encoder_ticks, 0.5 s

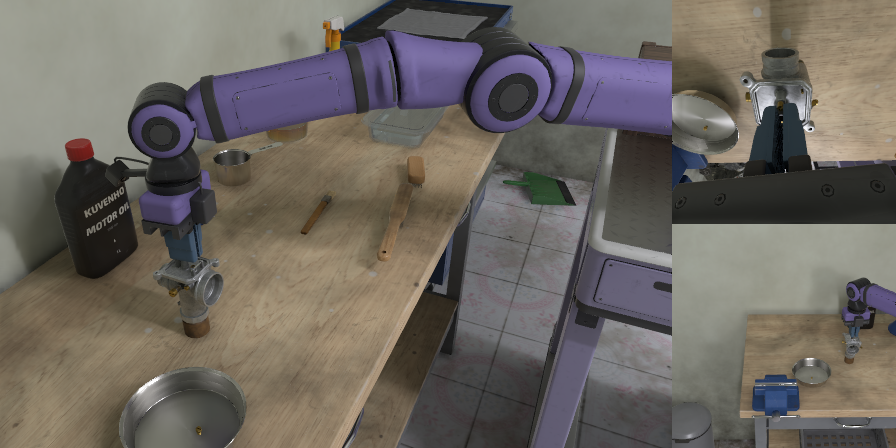R joints 55 73 -4 26 4 80 25, 720 -798 150, 1 0 -100, -99 -14 -1, 4. Camera 1234 -332 622, -76 -35 -55, -42 91 -1
2677,2881,2003,2345,2096,2960,2327,4

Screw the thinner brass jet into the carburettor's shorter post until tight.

2671,2943,1957,2215,2144,3025,2818,6
